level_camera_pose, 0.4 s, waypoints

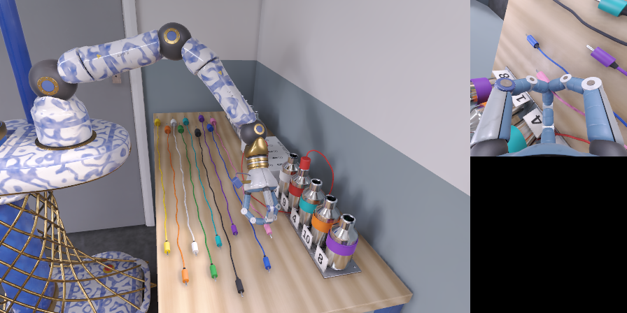R 112 522 609, 17 78 -60, -20 63 75, 2, tips 0 -8 130, 9 4 131, -9 4 131. Base. Camera 559, 3 47 88, 100 -6 0
R528630402517578440480563575002t500500500i500500500m500500500 B500500500

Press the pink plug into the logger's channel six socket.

R523617421515587453491548587000t500502501i494498496m506498497
